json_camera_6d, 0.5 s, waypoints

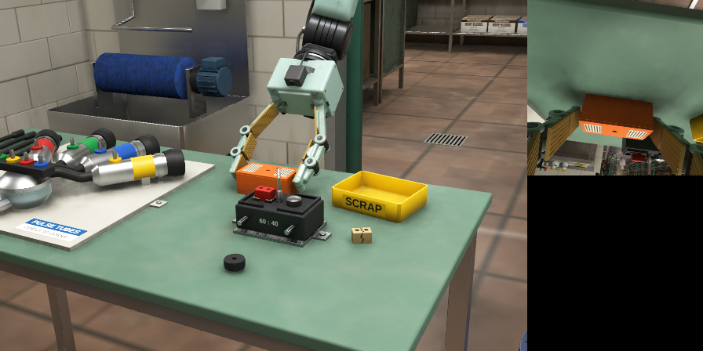R 10 -3 1129, -36 83 -44, 88 13 -46, 115. Camera 424, -4 -94 -35
{"arm": {"position": [0.010, -0.003, 1.129], "rotation": [0.325, 0.546, 0.772, 0.876, 0.133, -0.463], "gripper": 0.115}}

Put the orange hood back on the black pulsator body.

{"arm": {"position": [0.010, -0.003, 1.129], "rotation": [0.325, 0.546, 0.772, 0.876, 0.133, -0.463], "gripper": 0.089}}
